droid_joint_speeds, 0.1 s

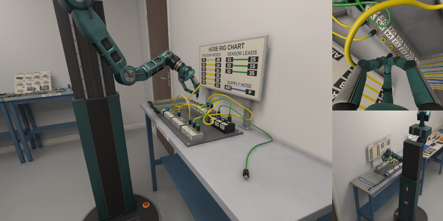R joints -107 22 90 -50 -85 -86, 29 531 1039, 2 50 -86, -96 -24 -16, 2, tips 0 -10 153, 7 4 151, -9 5 152. Torso joints 828. Base. Camera 870 56 1230, -90 31 -30, 34 94 -6

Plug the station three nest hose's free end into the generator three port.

[0.02, -0.11, -0.06, -0.05, 0.49, -0.24, 1.00, 0.000, 0.000, 0.000, 0.000, 0.000, 0.000, 0.000, 0.000, 0.000, 0.000, 0.000, 0.000, 0.00]
